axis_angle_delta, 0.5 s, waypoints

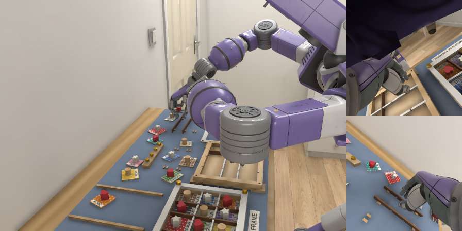R 628 -206 62, 0 1 -100, 99 12 0, 14, tips 15 32 124, 23 61 125, 6 62 126, -10 41 66. L 351 153 85, 0 0 -100, 100 -2 0, 12, tips 15 -33 125, 23 -60 125, 7 -60 125, -10 -40 66. Base. Camera 280 935 531, 29 -88 -37, -95 -30 -5

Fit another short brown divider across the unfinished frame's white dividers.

right position: 1.9 -1.4 -2.6; rotation: -0.10 -0.01 -1.00 6.4; gripper: 1.5; thumb: 0.0 0.0 0.0; index: 0.0 0.0 0.0; middle: 0.0 0.0 0.0; ring: 0.0 0.0 0.0
left position: 0.0 0.0 0.0; gripper: 1.2; thumb: -0.1 0.0 0.0; index: 0.0 0.0 0.0; middle: 0.0 0.1 0.0; ring: 0.0 0.0 0.0
